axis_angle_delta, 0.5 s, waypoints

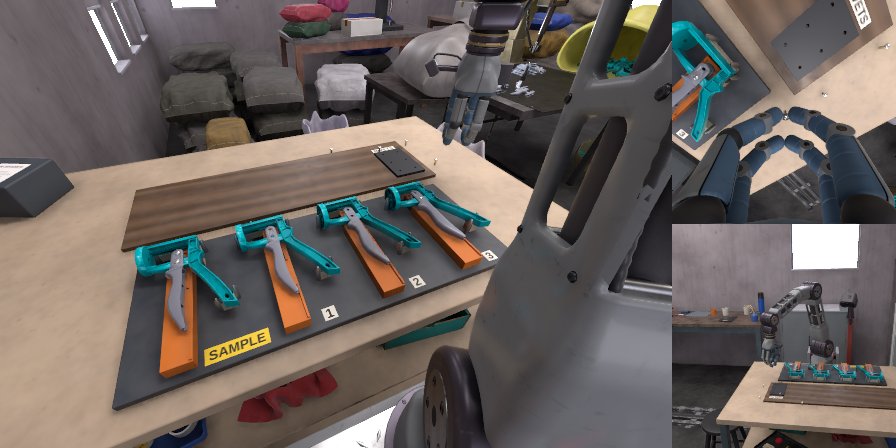R 732 -270 116, 0 -1 -100, 82 -58 1, 5, tips 18 -8 147, 18 13 148, -18 8 146, -18 -7 146. Base. Head -22 42. Camera 327 159 359, 69 -27 -68, -37 -93 0

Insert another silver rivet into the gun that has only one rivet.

position: -6.4 10.2 0.0; rotation: 0.79 0.61 0.06 0.2; gripper: 0.0; thumb: 0.0 0.4 -0.1; index: 0.0 -0.5 -0.2; middle: 0.0 0.0 0.0; ring: 0.0 0.1 0.0
base: 0.0 0.0 0.0
